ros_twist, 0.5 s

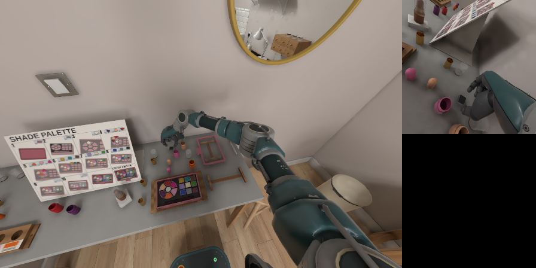R 636 45 42, 0 2 -100, 26 97 2, 20, tips 15 22 124, 15 71 125, 7 44 74, -10 40 66, -21 39 59. Base. Camera 134 -19 628, 67 -15 -72, -22 -98 0

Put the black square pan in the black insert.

twist: {linear: {x: 0.000, y: -0.001, z: -0.007}, angular: {x: -0.01, y: 0.01, z: -0.02}}
gripper: {position: 0.020}
thumb: {thumb_x: 0.000, thumb_y: 0.000, thumb_z: 0.000}
index: {index_x: 0.000, index_y: 0.000, index_z: 0.000}
middle: {middle_x: 0.000, middle_y: 0.000, middle_z: 0.000}
ring: {ring_x: 0.000, ring_y: 0.000, ring_z: 0.000}
little: {little_x: 0.000, little_y: 0.000, little_z: 0.000}
cmd_vel: {linear: {x: 0.000, y: 0.000}, angular: {z: 0.000}}
